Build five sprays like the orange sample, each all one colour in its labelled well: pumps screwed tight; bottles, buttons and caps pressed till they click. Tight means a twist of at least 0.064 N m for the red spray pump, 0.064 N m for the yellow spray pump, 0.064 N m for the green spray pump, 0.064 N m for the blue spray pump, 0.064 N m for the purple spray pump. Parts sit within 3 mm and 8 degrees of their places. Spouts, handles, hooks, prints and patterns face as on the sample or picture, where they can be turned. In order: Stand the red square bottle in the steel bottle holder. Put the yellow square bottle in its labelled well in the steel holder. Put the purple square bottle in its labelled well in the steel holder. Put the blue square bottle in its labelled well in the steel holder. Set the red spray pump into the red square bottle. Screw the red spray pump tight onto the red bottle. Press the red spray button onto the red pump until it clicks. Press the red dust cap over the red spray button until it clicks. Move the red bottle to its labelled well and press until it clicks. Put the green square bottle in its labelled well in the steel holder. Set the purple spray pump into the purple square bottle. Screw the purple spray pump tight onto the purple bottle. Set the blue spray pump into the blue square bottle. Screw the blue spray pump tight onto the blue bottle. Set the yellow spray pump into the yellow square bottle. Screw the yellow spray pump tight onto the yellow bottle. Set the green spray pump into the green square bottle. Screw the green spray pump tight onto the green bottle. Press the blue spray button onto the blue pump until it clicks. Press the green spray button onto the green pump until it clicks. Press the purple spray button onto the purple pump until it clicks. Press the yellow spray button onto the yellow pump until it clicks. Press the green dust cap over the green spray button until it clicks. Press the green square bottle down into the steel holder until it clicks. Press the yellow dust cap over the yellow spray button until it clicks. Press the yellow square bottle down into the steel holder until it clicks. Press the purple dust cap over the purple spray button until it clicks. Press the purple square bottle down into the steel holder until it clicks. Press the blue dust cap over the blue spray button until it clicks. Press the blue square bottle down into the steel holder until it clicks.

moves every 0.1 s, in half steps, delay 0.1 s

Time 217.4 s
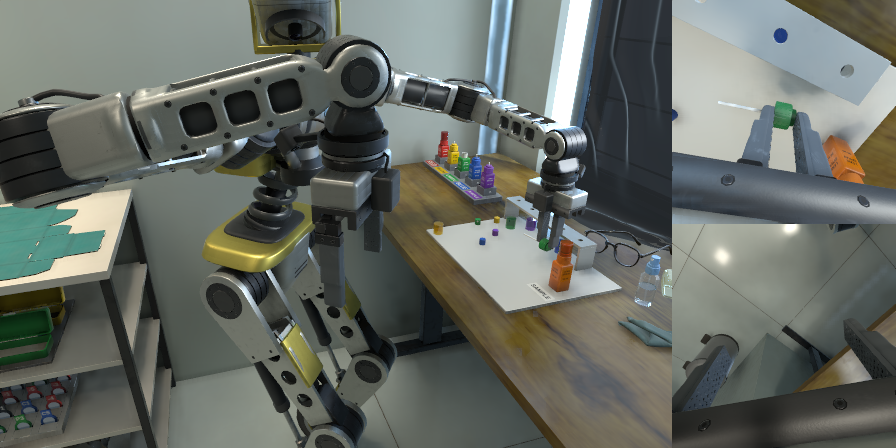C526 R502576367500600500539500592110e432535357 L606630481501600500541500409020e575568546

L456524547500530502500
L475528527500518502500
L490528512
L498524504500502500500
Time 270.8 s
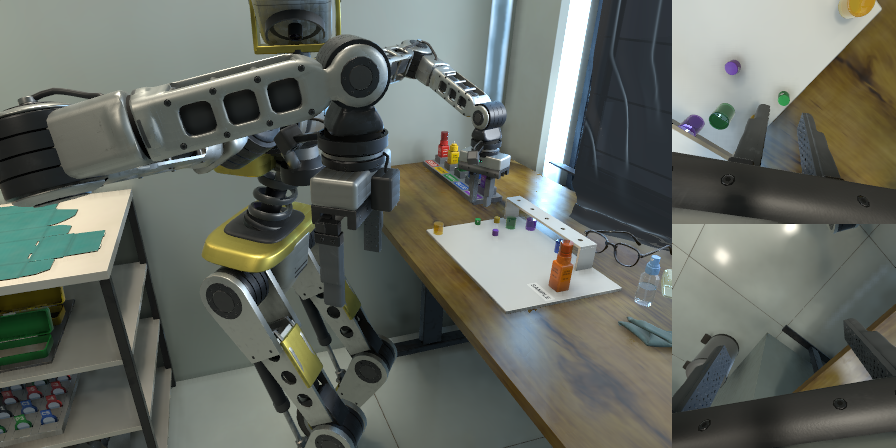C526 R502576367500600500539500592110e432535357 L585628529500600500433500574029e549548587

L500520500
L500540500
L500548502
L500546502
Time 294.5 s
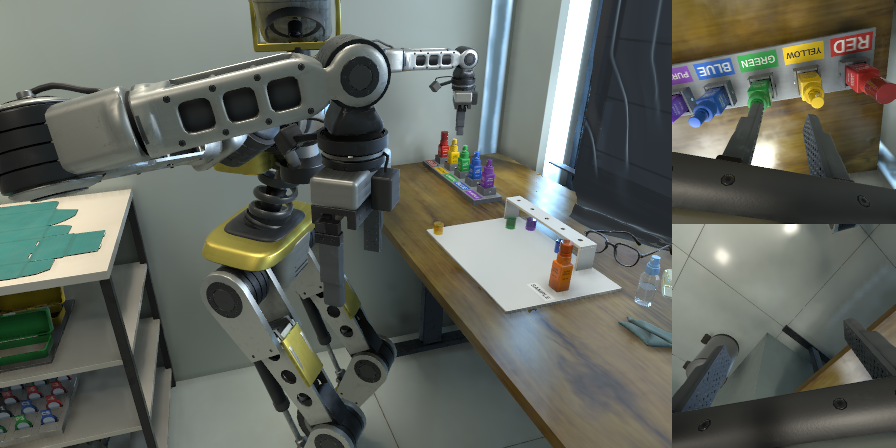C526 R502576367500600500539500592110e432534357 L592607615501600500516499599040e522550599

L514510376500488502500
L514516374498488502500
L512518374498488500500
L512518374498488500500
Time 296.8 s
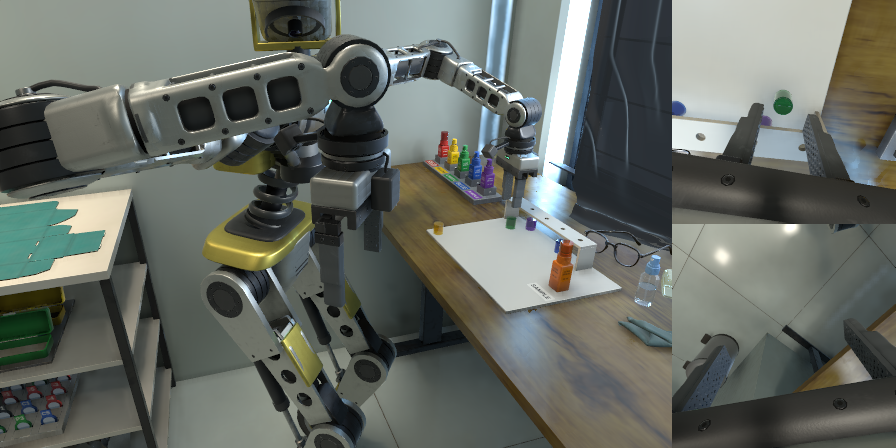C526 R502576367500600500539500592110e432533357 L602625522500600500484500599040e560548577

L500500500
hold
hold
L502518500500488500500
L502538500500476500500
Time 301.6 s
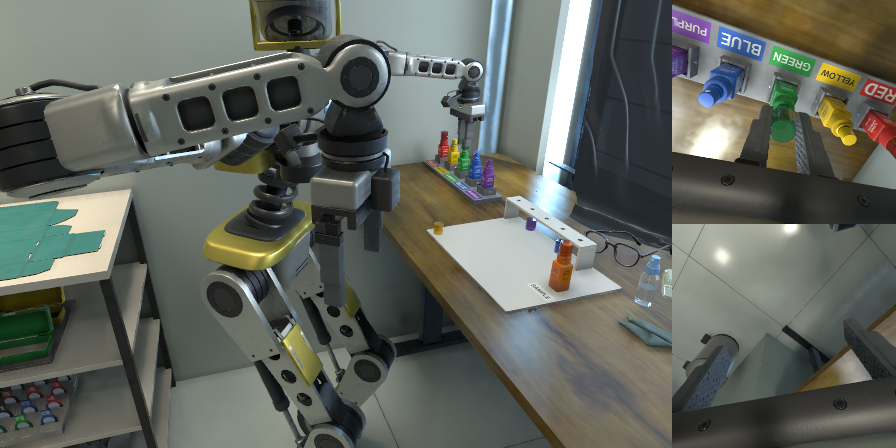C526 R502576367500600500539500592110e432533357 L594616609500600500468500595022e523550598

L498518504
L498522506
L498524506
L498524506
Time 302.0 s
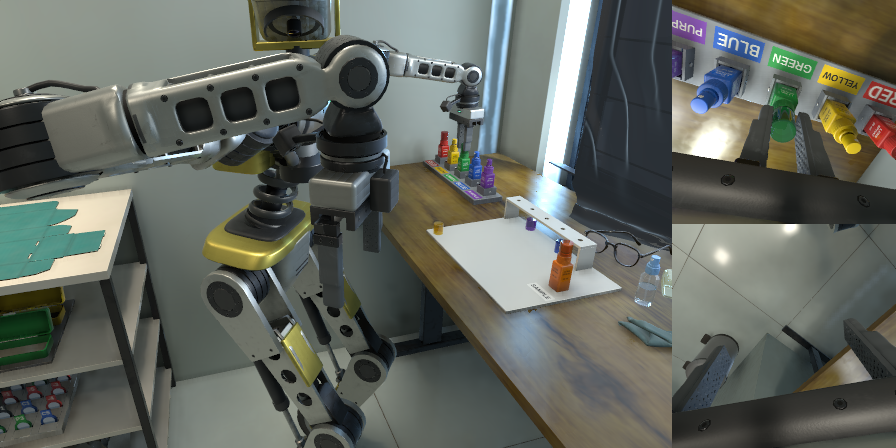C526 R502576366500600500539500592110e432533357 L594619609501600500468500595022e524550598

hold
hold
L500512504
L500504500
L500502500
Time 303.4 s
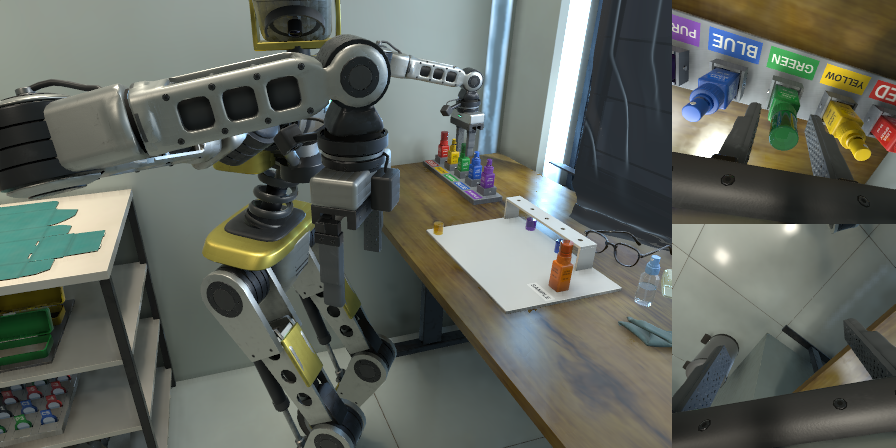C526 R502576367500600500539500592110e432533357 L594623609500600500472500596044e525550598

L502528500
hold
hold
L500498500500500500460
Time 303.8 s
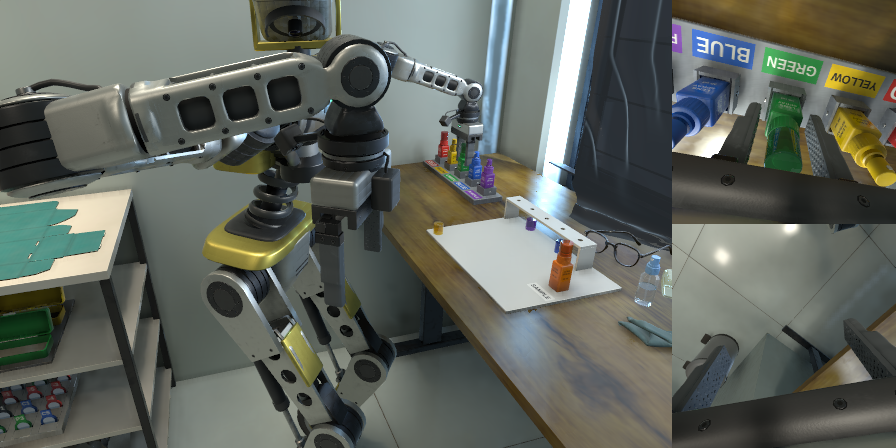C526 R502575367500600500539500592110e432533357 L595630610500600500477500597044e528550597

L500500500500500500460
L500500500500500500460
L500500500500500500490
L500502500500500500490
L500508502500500500490
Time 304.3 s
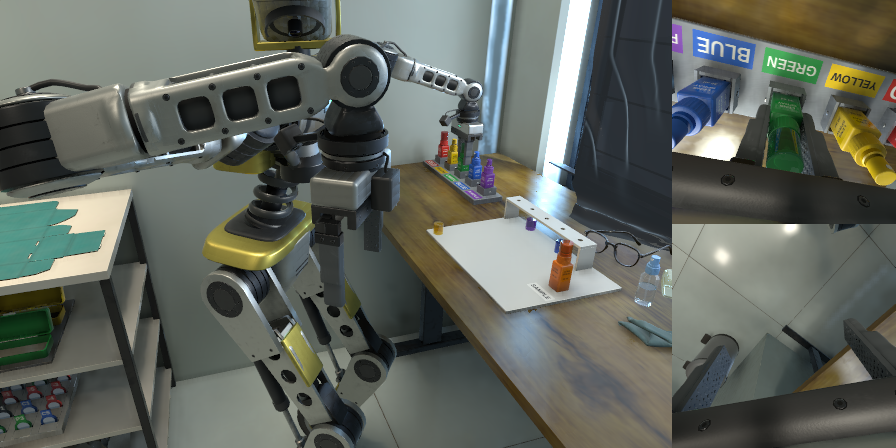C526 R502576367500600500539500592110e432533357 L595629610500600500477500597027e528550597

L498518504
L496526506
L496532508
L496534508
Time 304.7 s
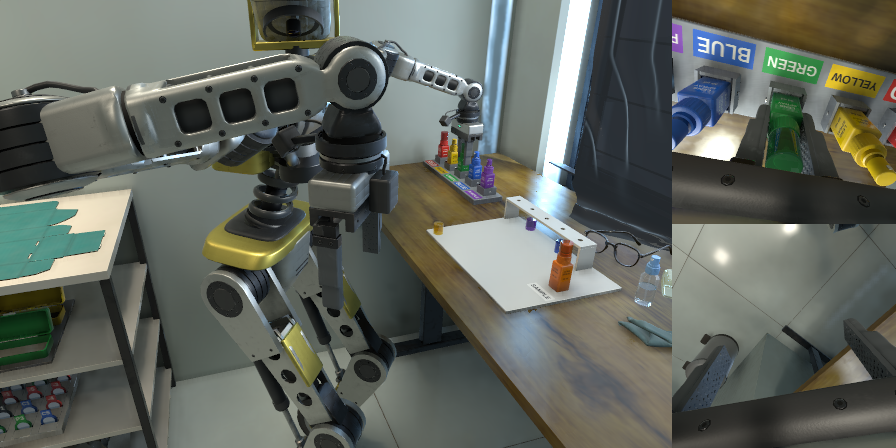C526 R502576366500600500539499592110e432533357 L595630610500600500476500597027e529550597

hold
hold
L498518504
L500504500
L500502500
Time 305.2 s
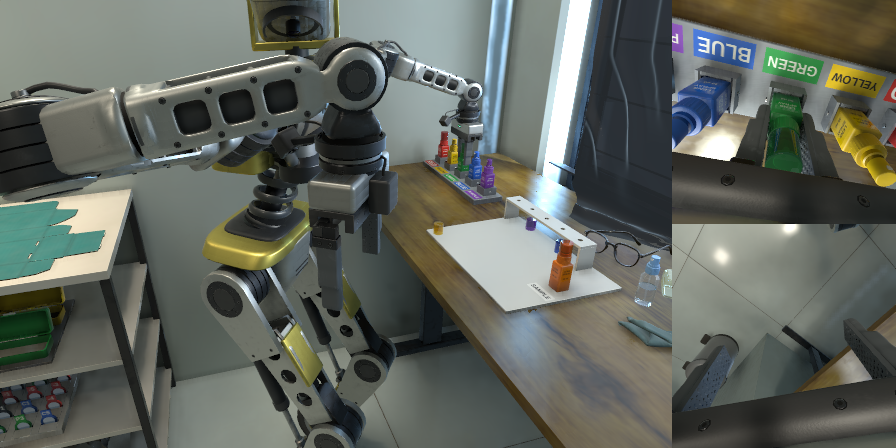C526 R502576366500600500539500592110e432533357 L595630610500600500476500597027e529550597

L500500500500500500517
hold
hold
hold
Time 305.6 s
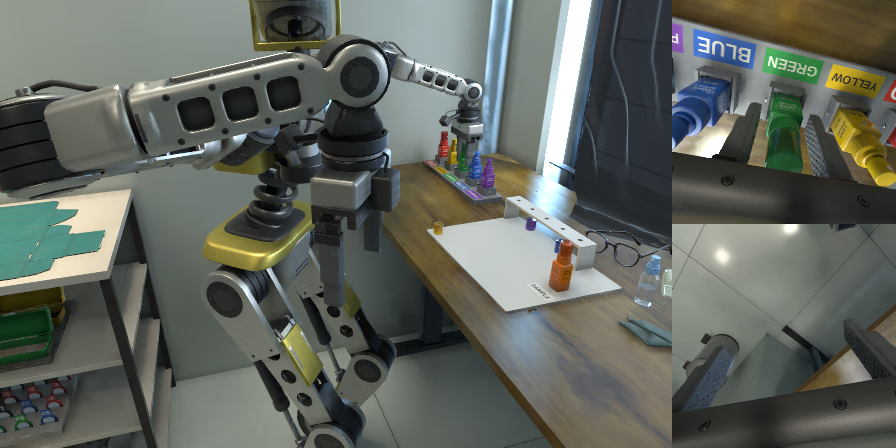C526 R502575367500600500539500592110e432533357 L595630610500600500476500597044e528550597

L500496500
L500474500e490506504
L500446500500500500496e480508505
L498422496
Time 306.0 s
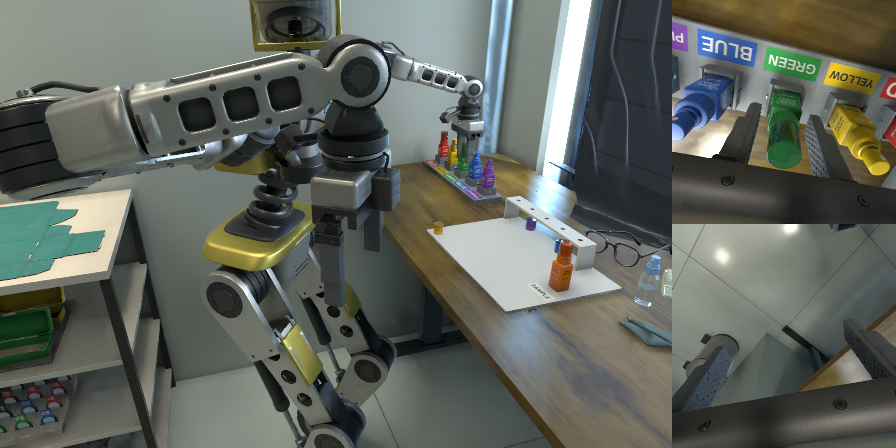C526 R502576367500600500539500592110e432533357 L595626610500600500476500597044e527550597

L494414486
L480444451
L463482411
L454508388e458508507
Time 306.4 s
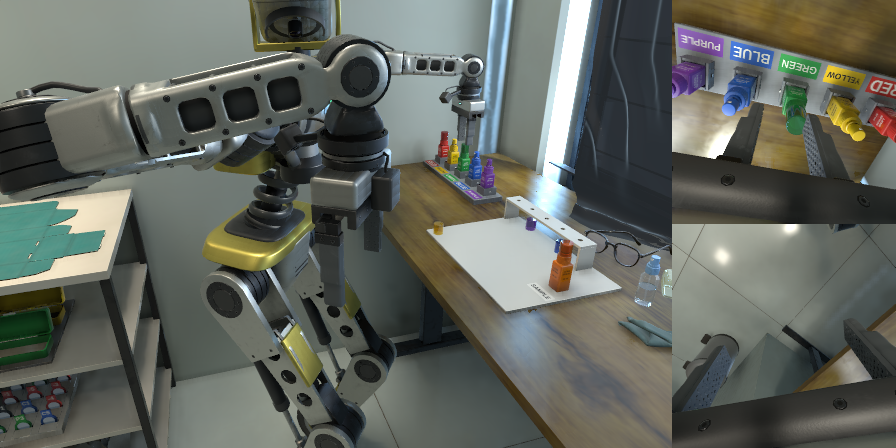C526 R502576367500600500539500592110e432533357 L592611602501600500476500597040e521551599

L452520384e470512503
L452526382
L452530380
L452530382
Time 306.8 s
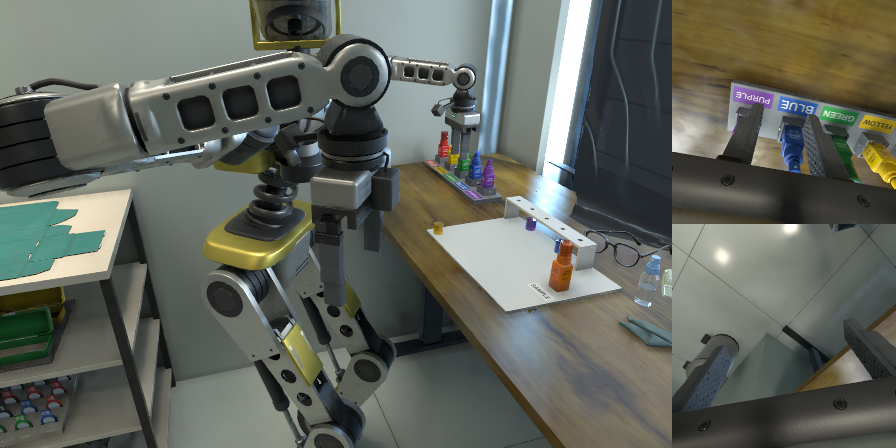C526 R502575367500600500539500592110e432533357 L582615577501600501476499597040e514552600

L452526382e520500497
L452526382e534498495
L452524382e552494490
L452520382e569494484
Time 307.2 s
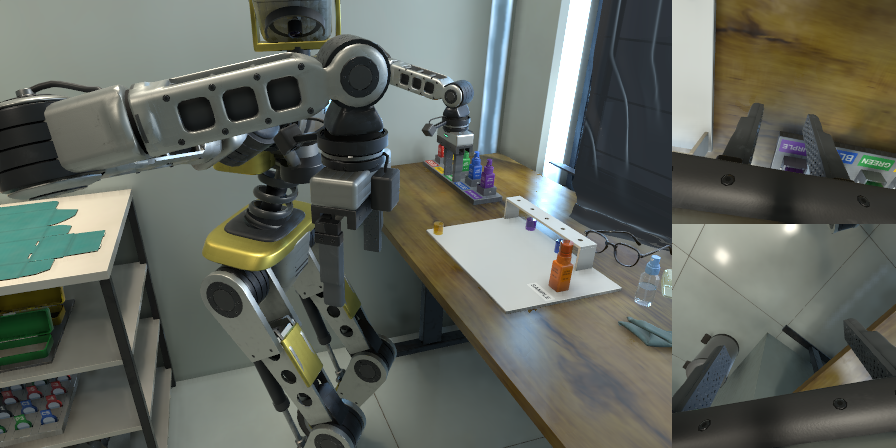C526 R502575367500600500539500592110e432533357 L572621552500600501476499597040e518551599

L452518384
L455516393
L461512407
L470510427
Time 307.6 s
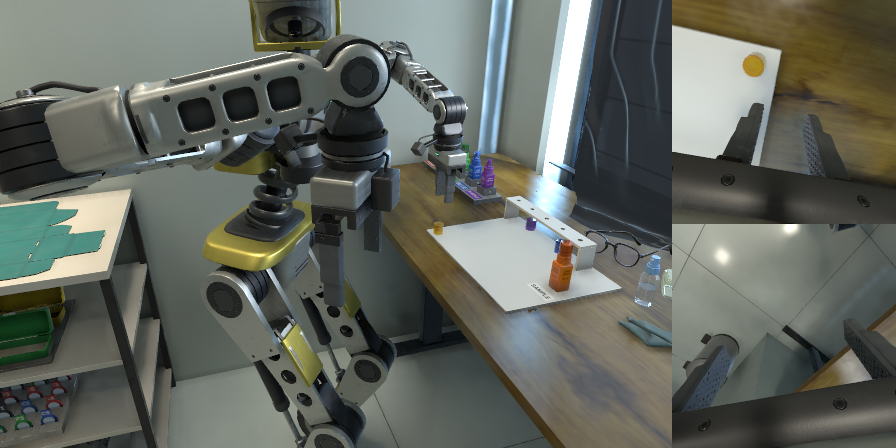C526 R502575367500600500539500592110e432533357 L562625528500600500477500597040e536549594

L478506449
L489504474
L498500492
L500500500
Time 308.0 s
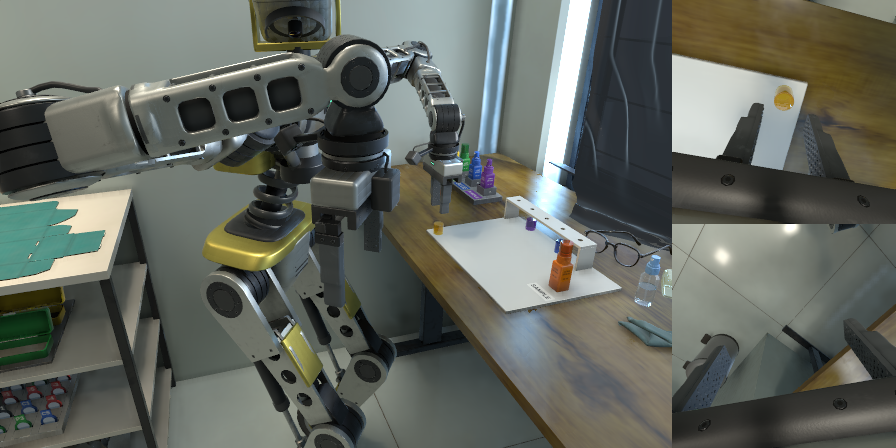C526 R502576367500600500539500592110e432533357 L558626518500600500476500597040e549549587

hold
L500504500
L500520500
L500536502
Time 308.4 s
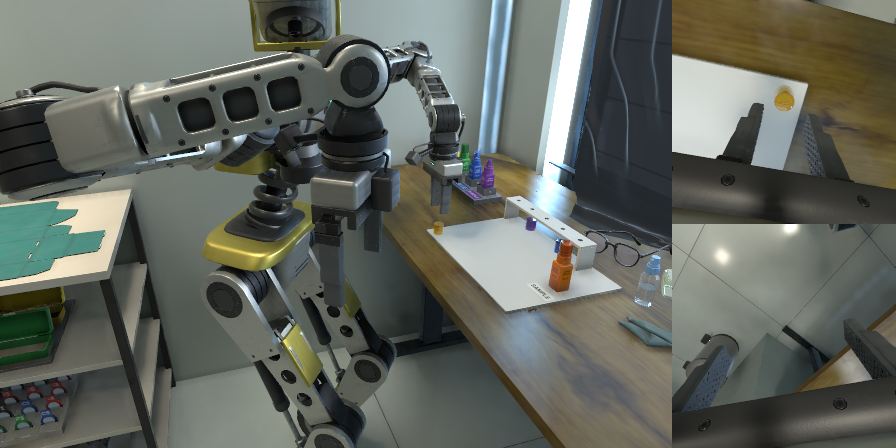C526 R502576367500600500539500592110e432533357 L558627518500600500476500597040e549549587

L500546502e516506487
L500548500500502500500e520504485
L502540500
L500532502
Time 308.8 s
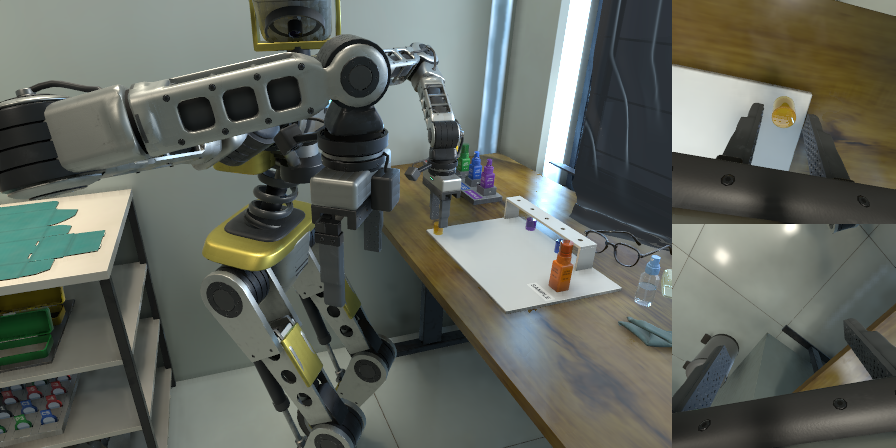C526 R502576367500600500539500592110e432533357 L558636519500600500477500597040e552551584

L500518500
L500506500
hold
L500500500500500500460
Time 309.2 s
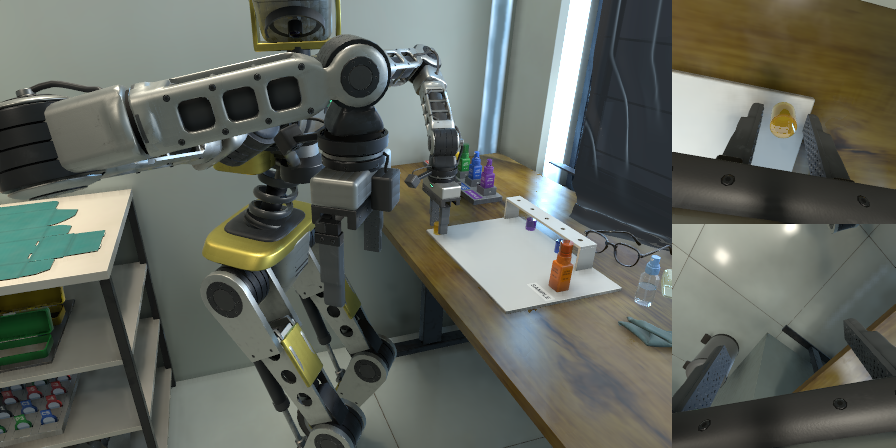C526 R502576367500600500539500592110e432533357 L558640519500600500477500597040e554552583

hold
hold
hold
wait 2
L502478504
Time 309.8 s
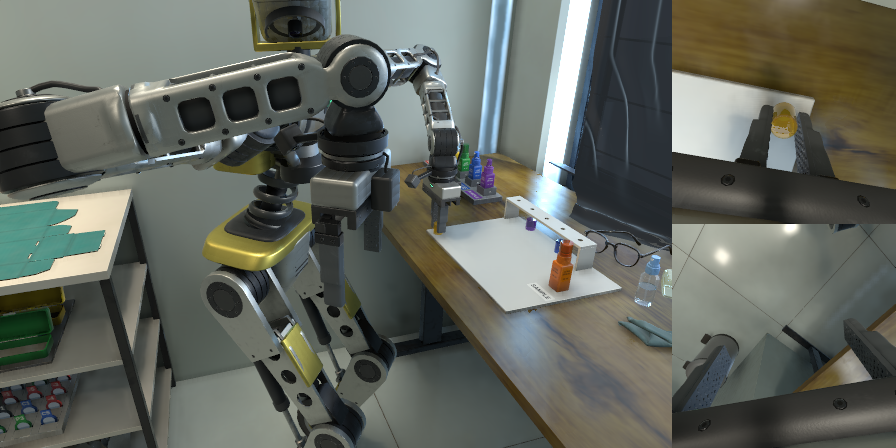C526 R502576367500600500539500592110e432533357 L558640519500600500477500597022e554552583

L505456516
L515448546
L524448579
L531452603
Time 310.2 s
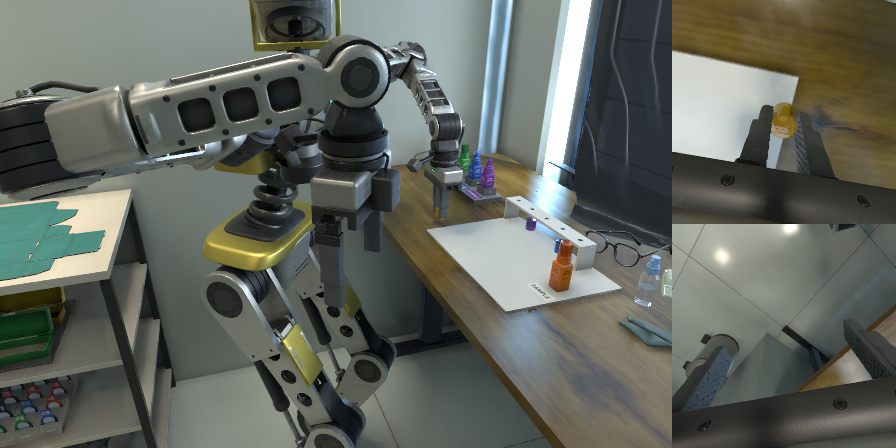C526 R502576367500600500539500592110e432533357 L560631526500600500477500597022e546550589

L534456615
L536458621e387514528
L538460621
L538460619
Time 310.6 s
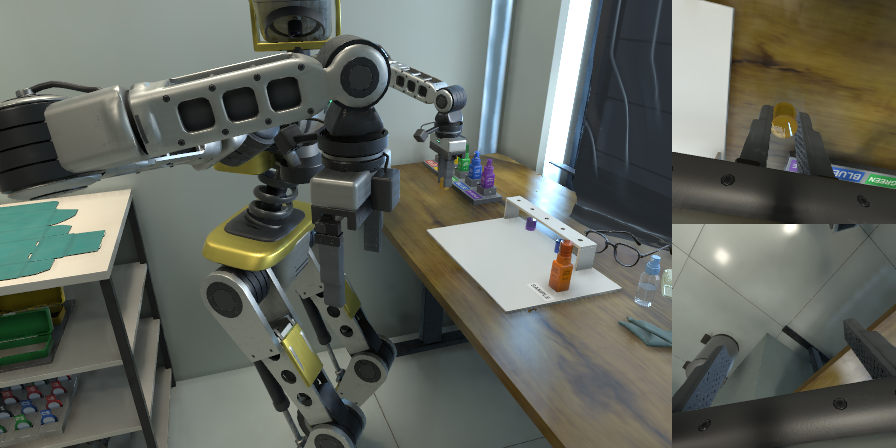C526 R502576367500600500539500592110e432533357 L568621551500600499477501597022e518551599

L538460621e456508503
L538464621e472508501
L538468623e490504500
L538474623e504498500
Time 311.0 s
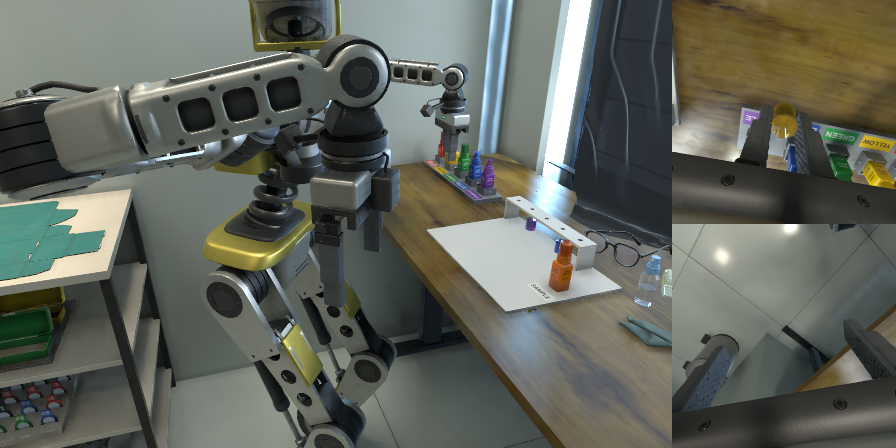C526 R502576367500600500539500592110e432533357 L576612577500600499477501597022e507553600

L538480625e514494500
L540486625e528494499
L542492623e546494497
L538500617e550496494
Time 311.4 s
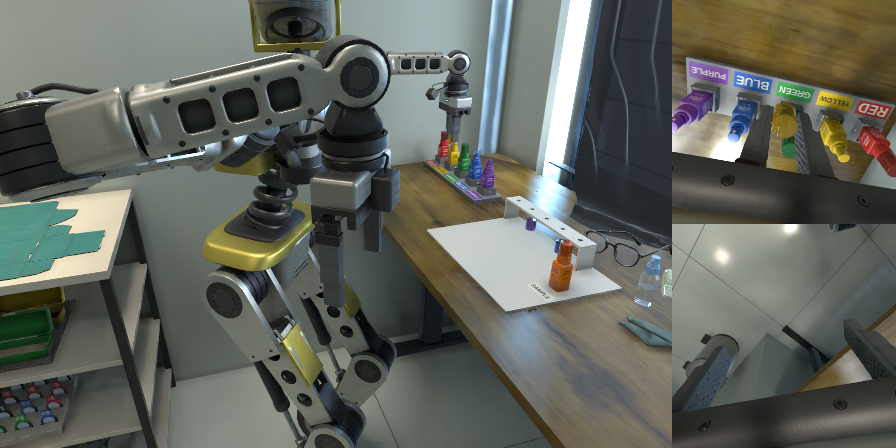C526 R502575367500600500539500592110e432534357 L584608605500600499477501597022e510552600

L535506605
L527506581
L520506557
L513504530
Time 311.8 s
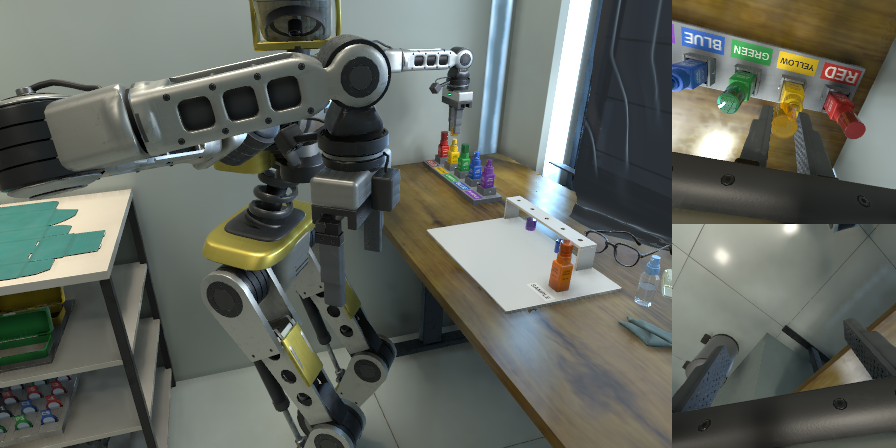C526 R502576367500600500539500592110e432533357 L589609625500600499477501597022e522551599

hold
hold
hold
L500500500
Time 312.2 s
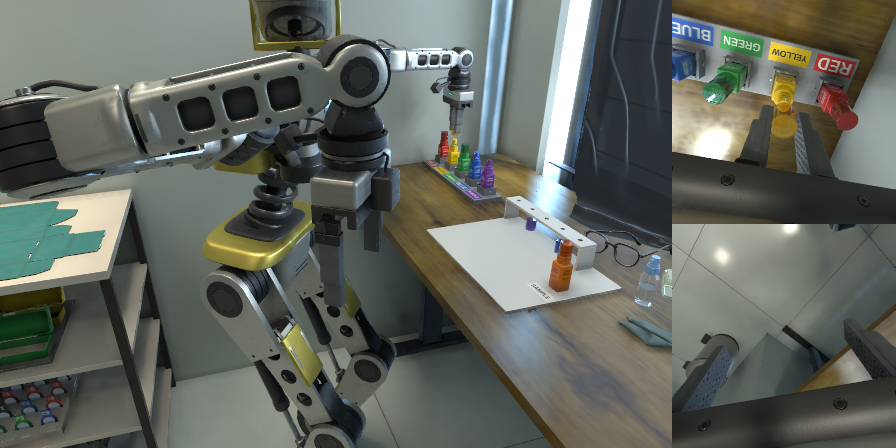C526 R502576367500600500539500592110e432533357 L591609627500600500477500597022e525550598

L500502500
L500512500
L502524498
L502526498
L500524500
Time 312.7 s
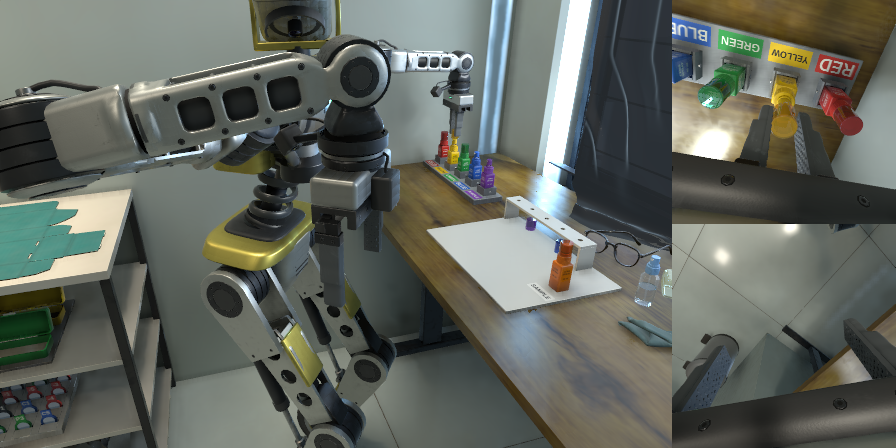C526 R502576367500600500539500592110e432533357 L591613627500600500477500597022e525550598

L498524500
L500524500
L500522502
L498518504
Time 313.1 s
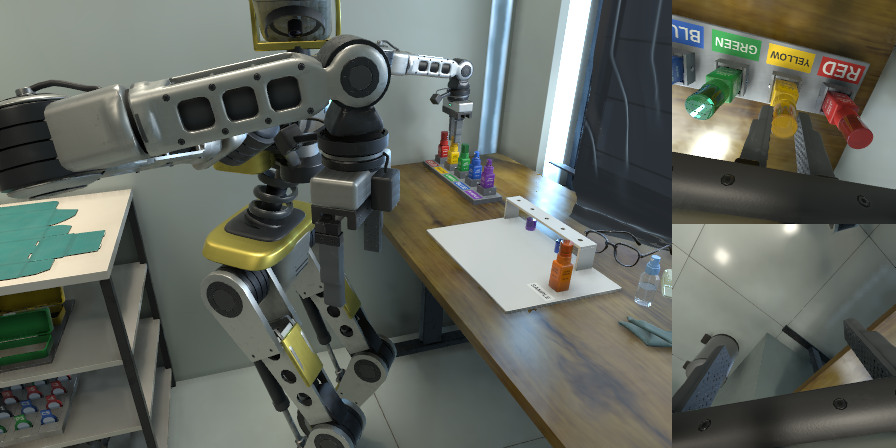C526 R502576367500600500539500592110e432533357 L591618627500600500477500597022e526550597

L498520506
L498522508
L498524508
hold
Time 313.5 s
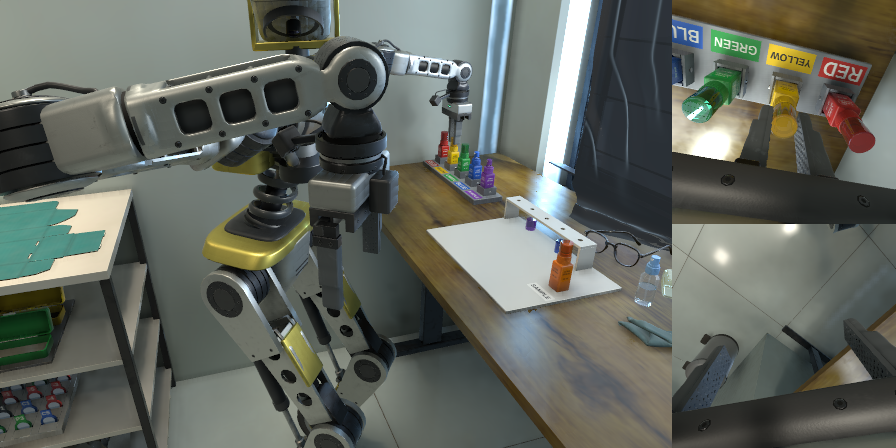C526 R502576366500600500539499592110e432533357 L590619627501600500477500597022e527550597

hold
L500514504
L502504500
L502502500
L500502500500498500522
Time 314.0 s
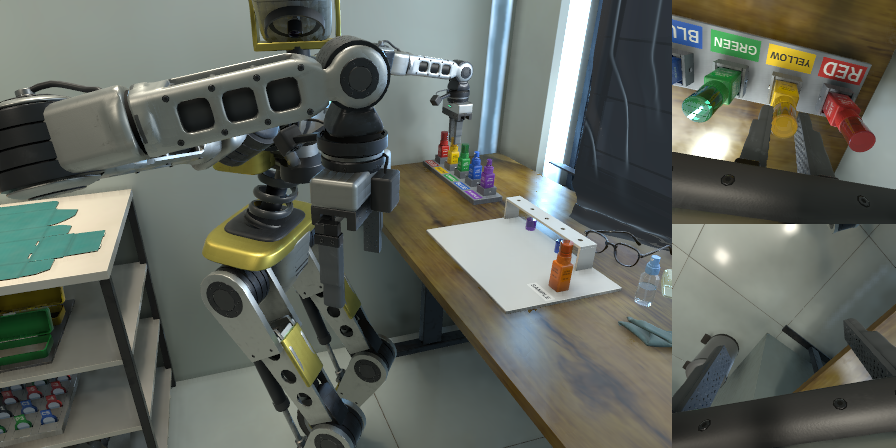C526 R502576367500600500539500592110e432533357 L591618627500600500477500597022e527550597

hold
hold
hold
L500504500
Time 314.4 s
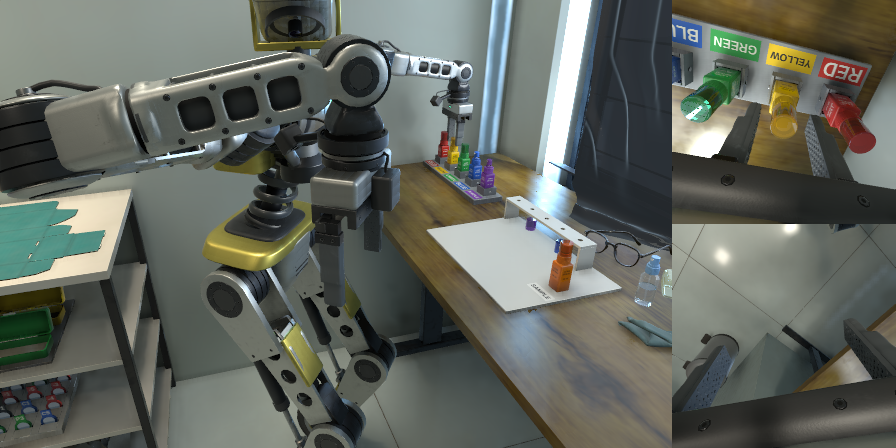C526 R502575367500600500539500592110e432533357 L591619627500600500476500597044e526550597

L500522500
L500540498
L500550500
L500546500
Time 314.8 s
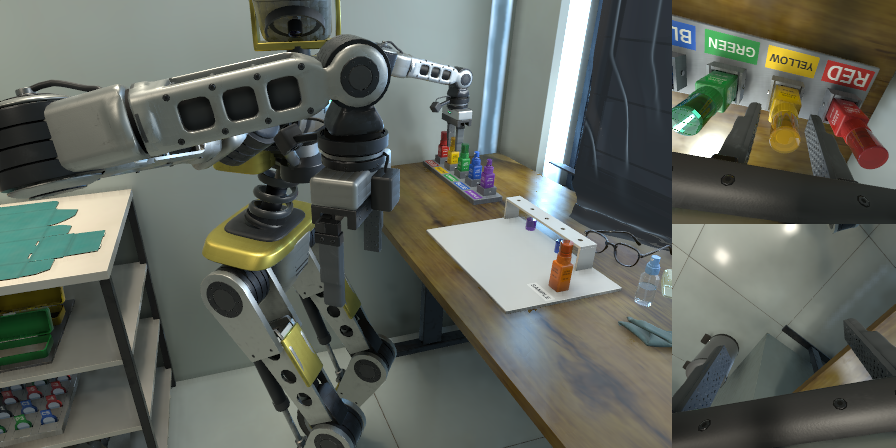C526 R502576367500600500539500592110e432533357 L591625627500600500476500597044e528550597

L500528500
hold
hold
L500498500500500500460
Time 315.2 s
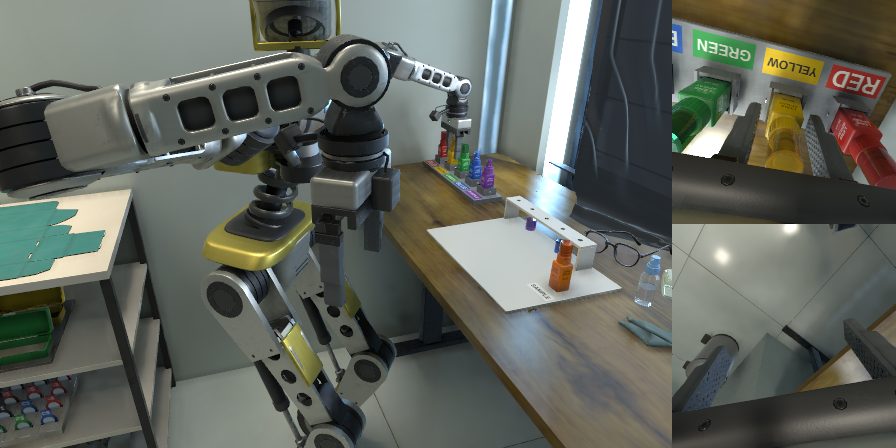C526 R502575367500600500539500592110e432533357 L591630627500600500476500597044e530550596

L500500500500500500460
L500500500500500500461
hold
L500502500
L500508502
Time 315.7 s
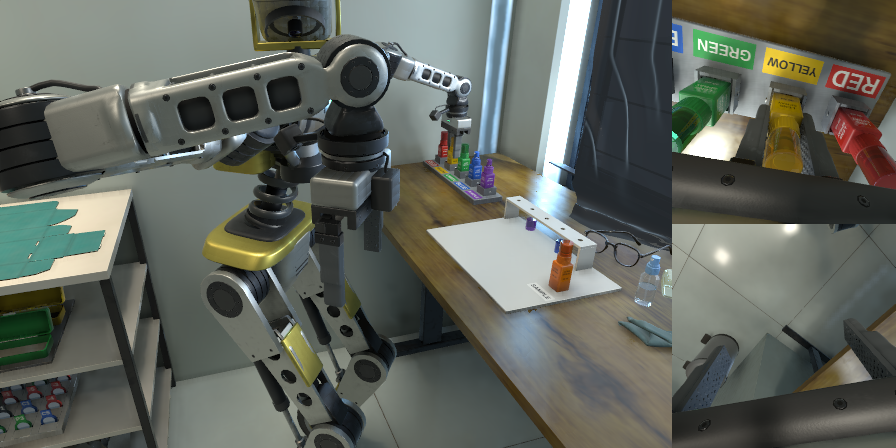C526 R502576367500600500539500592110e432533357 L590630627500600500476500597027e530550596

L498516504
L496524506
L496530508
L496532508
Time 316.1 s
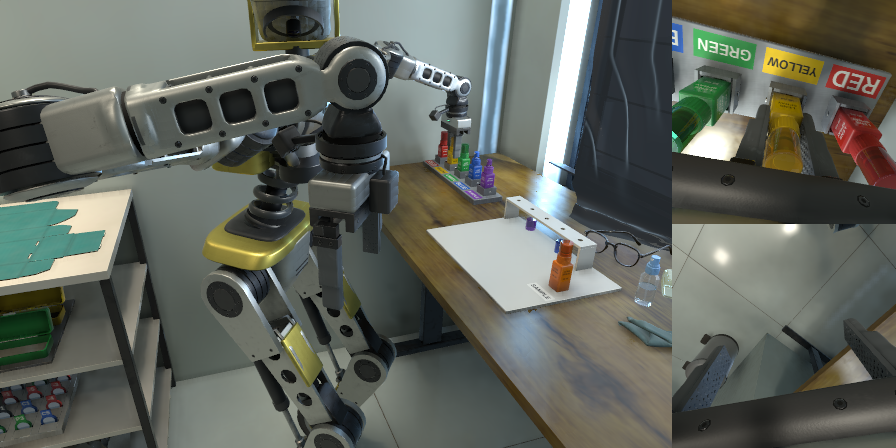C526 R502576366500600500539499592110e432533357 L591630627500600500476500597027e531550596

hold
hold
L498518504
L500506500
L500502500
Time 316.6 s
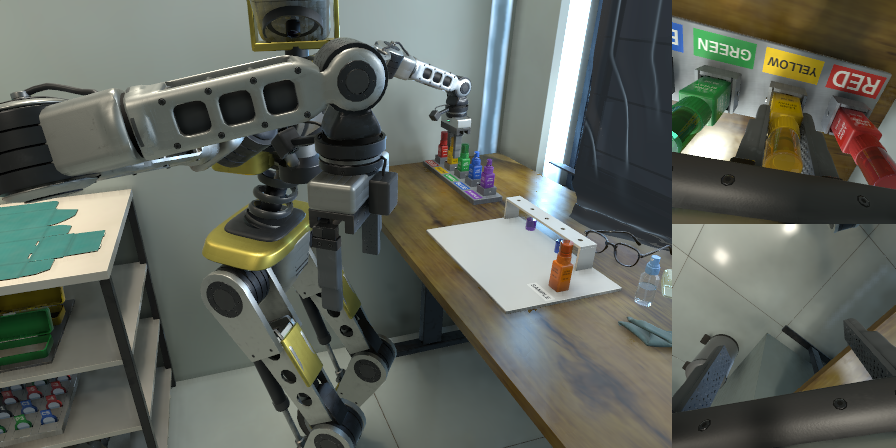C526 R502576366500600500539500592110e432533357 L591630627500600500476500597027e531550596

L500502500500502500517
hold
hold
hold
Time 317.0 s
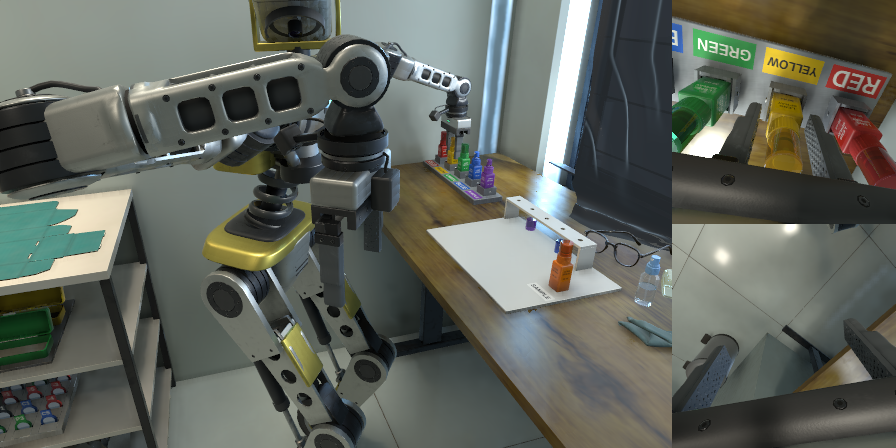C526 R502576367500600500539500592110e432533357 L591630627500600500476500597044e530550596

L500496500
L500474500
L500446500500500500496
L500422498
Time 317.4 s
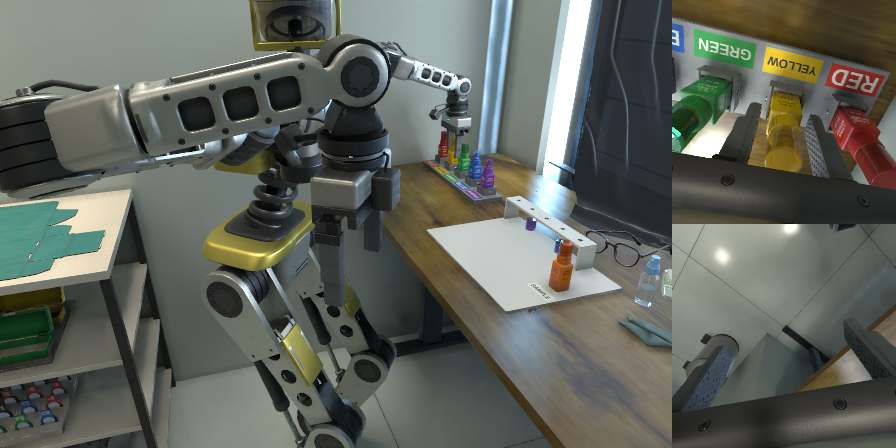C526 R502575367500600500539500592110e432533357 L591628627500600500477500597044e529550597

L498412490500508504500
L499432456500534514500
L501462418499560524500
L501486400501574530500
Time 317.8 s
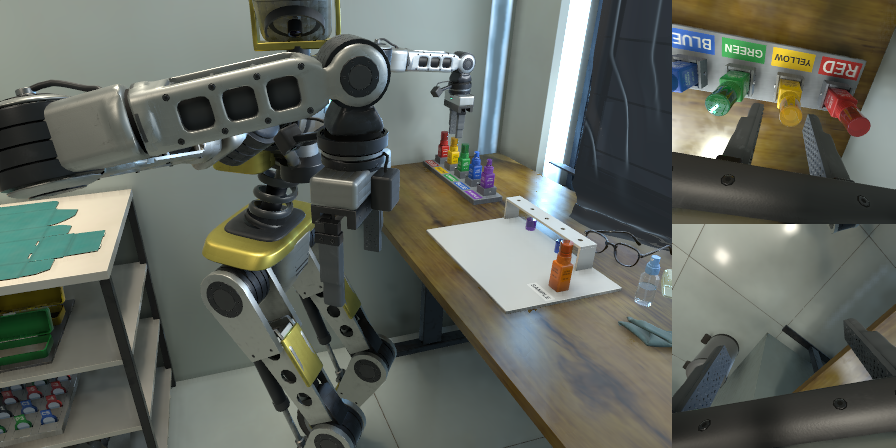C526 R502575367500600500539500592110e432533357 L590611623496600500487500599040e525549598

L499496398505576530500
L499502402509576528500
L503502404513576528500
L507502404517576527500
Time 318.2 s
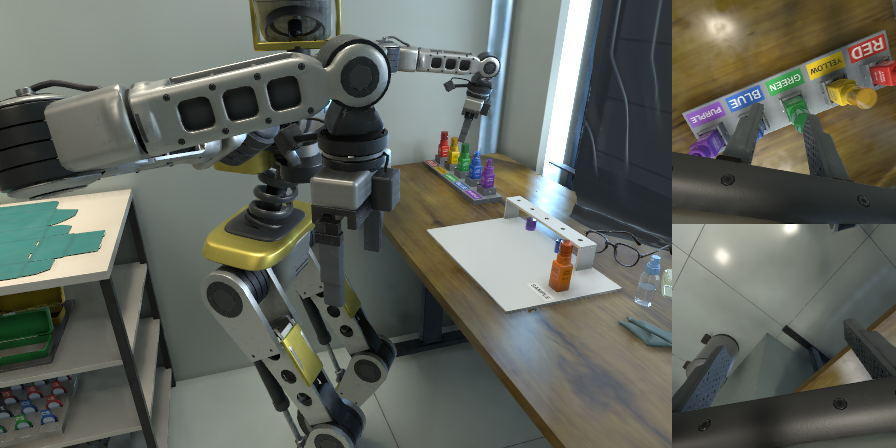C526 R502575367500600500539500592110e432533357 L591609602477597512543499590040e531548596

L507502404519576523500
L509502406521576519500
L511500406526576515500
Re500502500 L515500404528576511500e559498462
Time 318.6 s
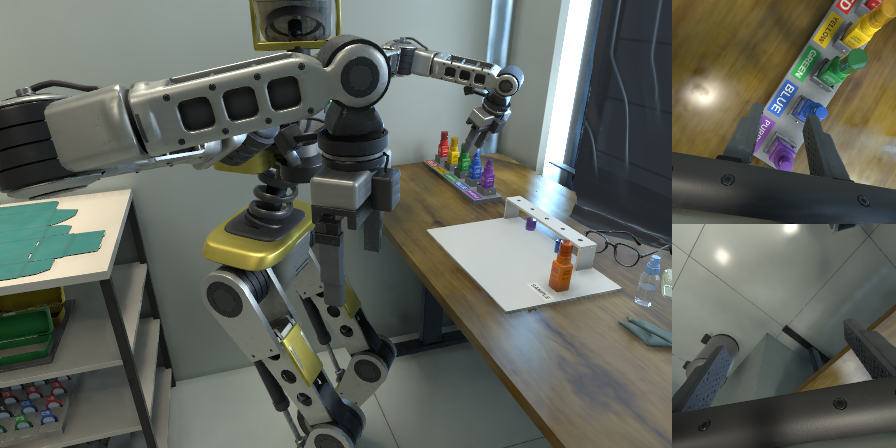C526 R502576367500600500539500592110e432533357 L592609581476588541586500552040e542548591

L517500404528576507500
L521498405528574503500
L519500401528574499500
L521500399528576493500
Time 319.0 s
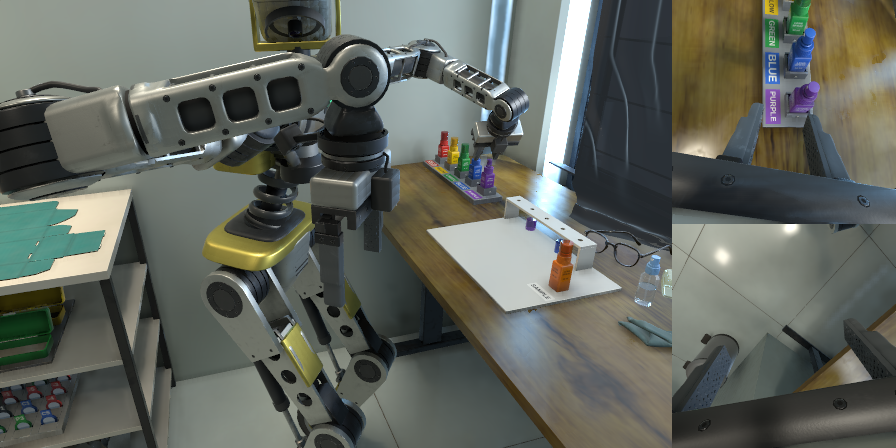C526 R502576367500600500539500592110e432533357 L596609560503575566600500496040e556548581

L523500397528576491500e554506438
L523502393524576487500e550504432
L523508391523576483500e544510429
L519536397519570481500e538524429
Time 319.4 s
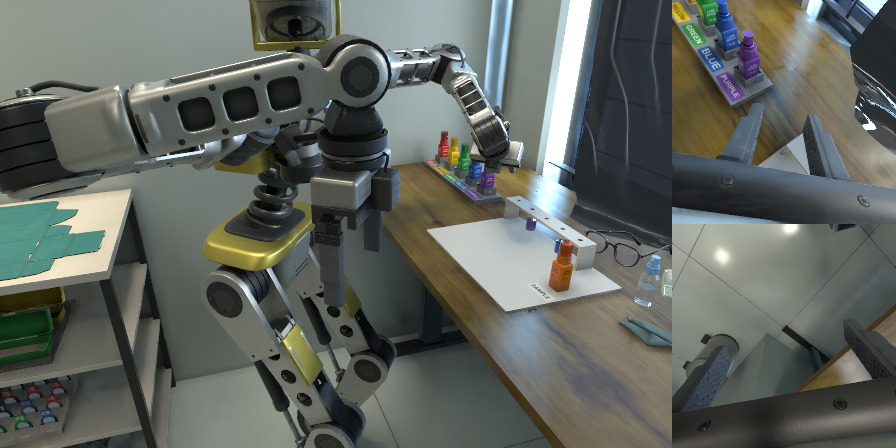C526 R502576367500600500539500592110e432533357 L601609537547559566581500442040e568550567

L517564406515562480500e532538427
L512582432508544486500e522546435
L507588462504524492500
L503574484500512496500
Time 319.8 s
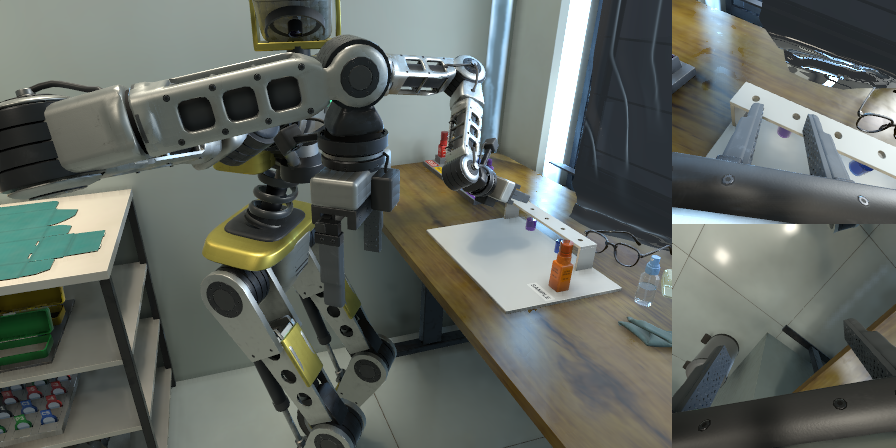C526 R502576367500600500539500592110e432533357 L605621517579544543548501412040e575557552

L500554496
L500528498
hold
L500500500
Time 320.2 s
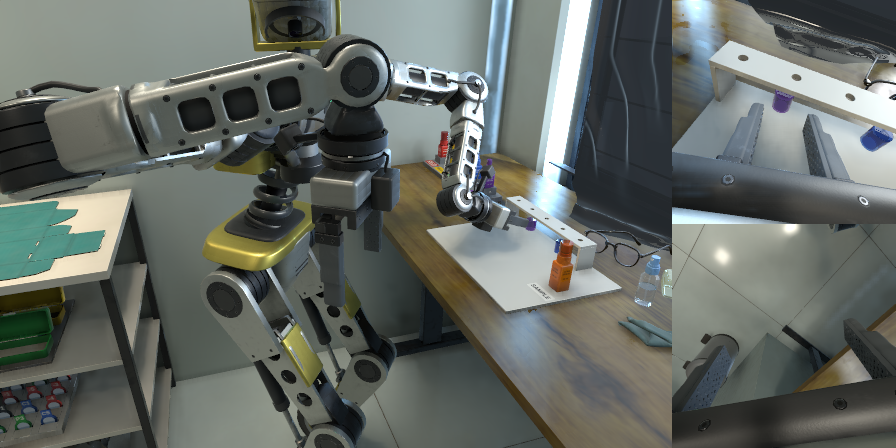C526 R502575367500600500539500592110e432533357 L605633515582542539543500410040e575564547

hold
L504500502500502500500
L514506510500514500500
L525510519500526500500e482494553
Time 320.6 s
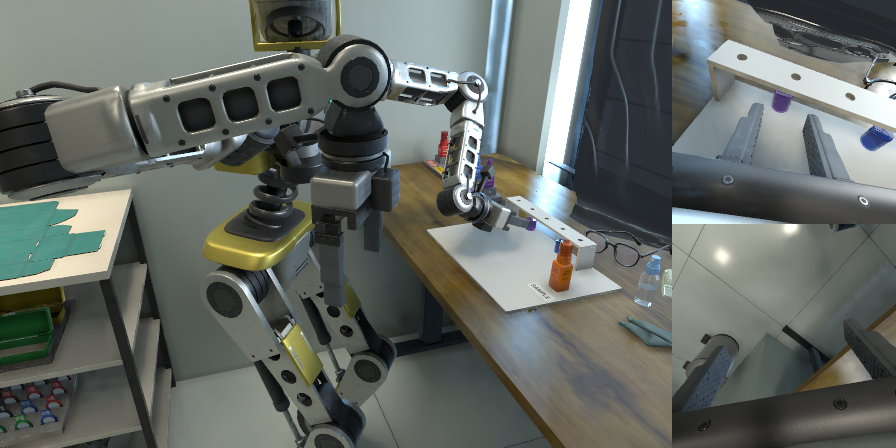C526 R502576367500600500539500592110e432533357 L606633515583542537541500409040e575564548

L535516523500528500500e476498563
L541518521500524500500e476502549
L542518513e481508533
L536516509500504500500e487514518
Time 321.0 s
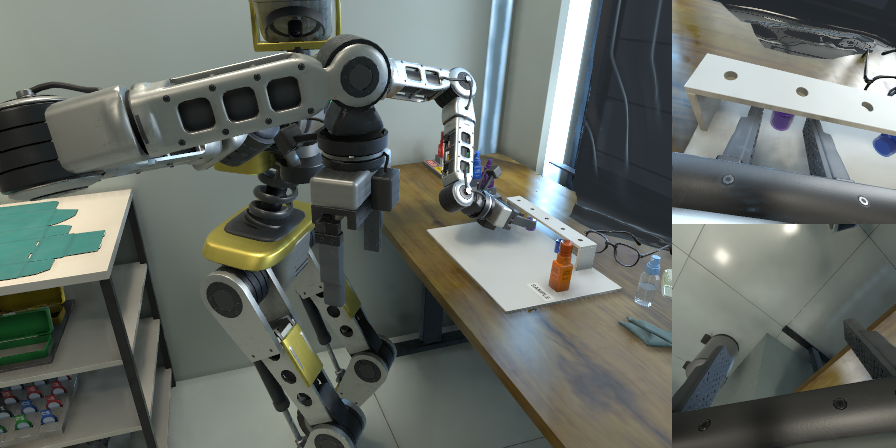C526 R502575367500600500539500592110e432533357 L614637520588542522524500403040e571563558

L520510505e494510508
hold
hold
L500500502500500500460
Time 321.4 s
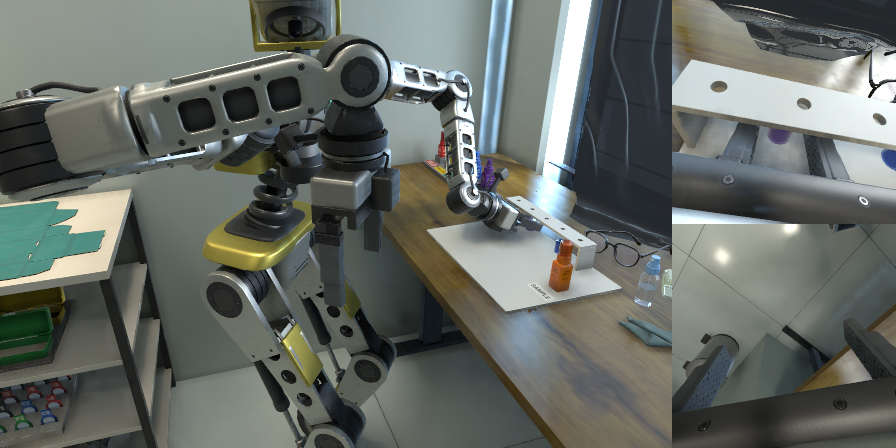C526 R502575367500600500539500592110e432534357 L618639520588542521523500403040e569565561

hold
hold
hold
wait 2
L480492495e494506508
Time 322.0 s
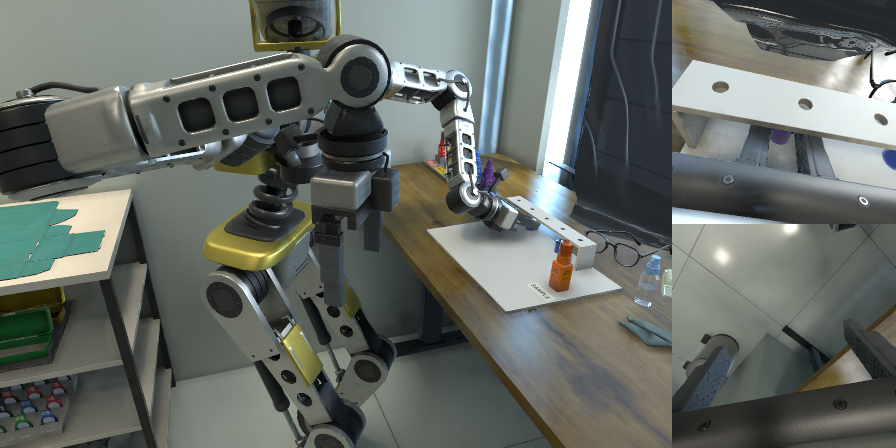C526 R502576367500600500539500592110e432533357 L618639521588542521523500403023e569565561

L458482491e490510512
L446474488e490508512
L444468488
L452456502
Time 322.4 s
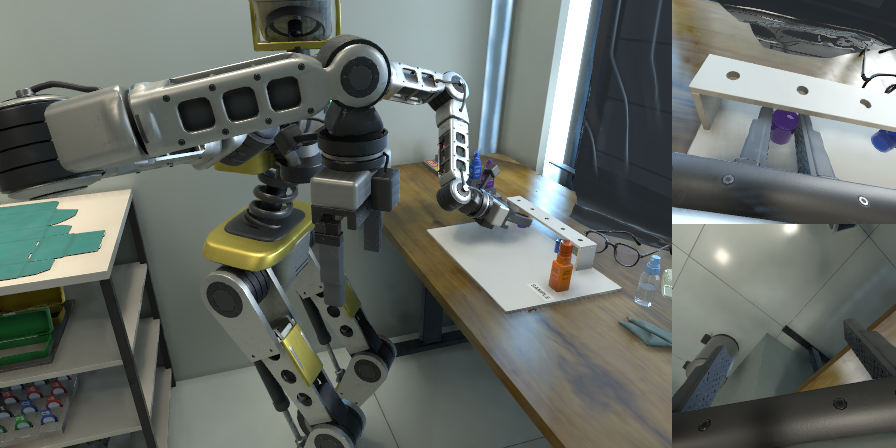C526 R502576367500600500539500592110e432533357 L610635519588542521523500403023e568566563

L467442525500502500500
L486436562500504500500e445456586
L501434592500506500500e404446617
L507436608500506498500
